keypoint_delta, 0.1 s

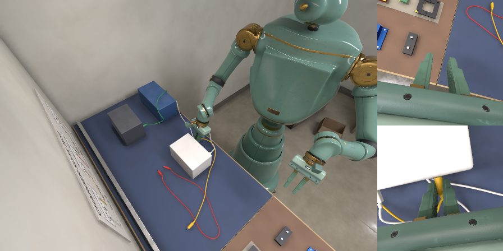R 12 925 651, -22 96 -17, -63 0 78, 10. L 368 763 303, -47 76 -44, -69 -1 72, 24. Base. Camera 1778, -3 77 63, 100 3 0

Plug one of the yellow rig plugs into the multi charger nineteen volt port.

R494500496493501507506501491 L500500500 B500500500
